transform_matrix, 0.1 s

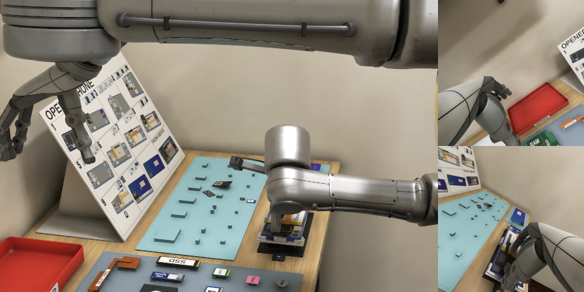R 379 -333 52, 11 -3 -99, -6 -100 2, 15, tips 16 28 122, 18 73 124, 7 47 80, -11 43 72. L 673 -26 310, 0 0 -100, -100 0 0, 104, tips 9 10 133, 25 -112 135, 6 -113 135, -11 -113 131. Base. Camera 195 876 736, 22 -89 -39, -97 -23 -2
right matrix: 0.992 -0.063 0.106 0.379 -0.060 -0.998 -0.028 -0.333 0.107 0.022 -0.994 0.052; gripper: 0.015; thumb: 0.016 0.028 0.122; index: 0.018 0.073 0.124; middle: 0.007 0.047 0.080; ring: -0.011 0.043 0.072
left matrix: 0.001 -1.000 -0.002 0.673 -1.000 -0.001 0.002 -0.026 -0.002 0.002 -1.000 0.310; gripper: 0.104; thumb: 0.009 0.010 0.133; index: 0.025 -0.112 0.135; middle: 0.006 -0.113 0.135; ring: -0.011 -0.113 0.131
base: 0.000 0.000 0.000

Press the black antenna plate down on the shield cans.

right matrix: 0.992 -0.063 0.105 0.379 -0.060 -0.998 -0.029 -0.333 0.107 0.023 -0.994 0.052; gripper: 0.016
left matrix: 0.001 -1.000 -0.003 0.673 -1.000 -0.001 0.002 -0.026 -0.002 0.003 -1.000 0.310
